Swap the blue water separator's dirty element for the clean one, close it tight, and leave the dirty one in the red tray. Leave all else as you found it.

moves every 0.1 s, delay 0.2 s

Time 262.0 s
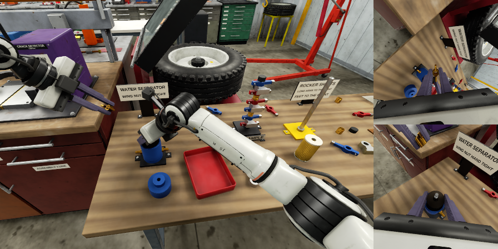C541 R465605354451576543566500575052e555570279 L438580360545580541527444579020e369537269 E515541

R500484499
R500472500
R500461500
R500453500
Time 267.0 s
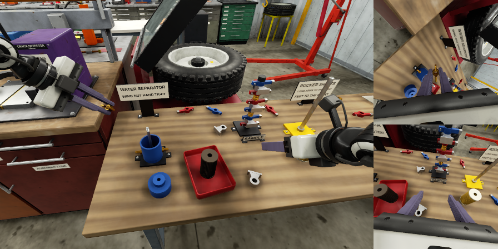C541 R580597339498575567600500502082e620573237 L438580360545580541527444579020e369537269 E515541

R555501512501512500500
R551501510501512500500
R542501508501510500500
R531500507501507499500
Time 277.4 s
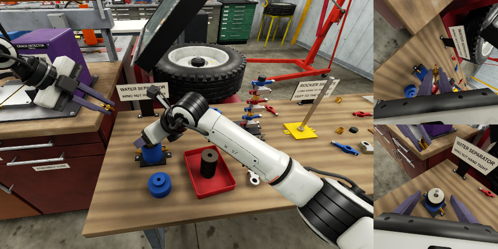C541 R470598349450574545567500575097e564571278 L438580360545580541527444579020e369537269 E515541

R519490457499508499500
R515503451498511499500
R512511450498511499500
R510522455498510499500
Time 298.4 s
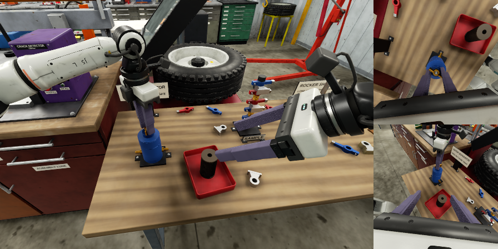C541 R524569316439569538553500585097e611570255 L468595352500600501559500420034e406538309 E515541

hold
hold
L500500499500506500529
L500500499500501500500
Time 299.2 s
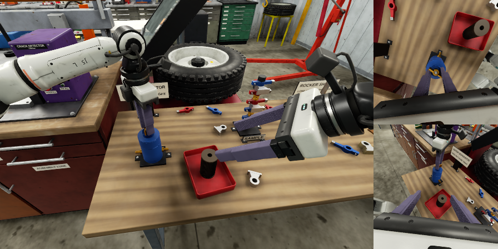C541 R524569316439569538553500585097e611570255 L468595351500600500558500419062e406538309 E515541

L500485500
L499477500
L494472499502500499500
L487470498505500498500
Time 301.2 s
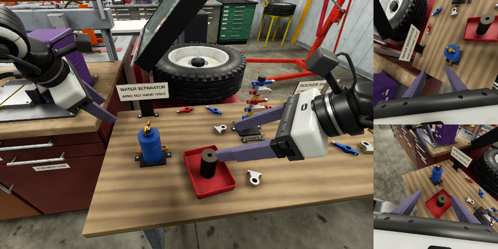C541 R524569316439569538553500585097e611570255 L443572347512586549558533426064e373535277 E515541

hold
hold
hold
hold
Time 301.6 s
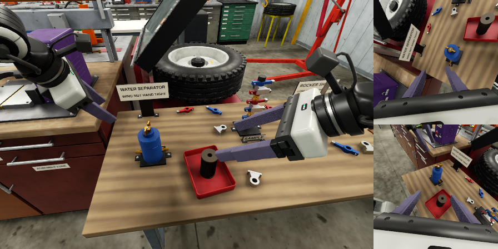C541 R524569316439569538553500585097e611570255 L442572347512587549558533426064e373535277 E515541

done
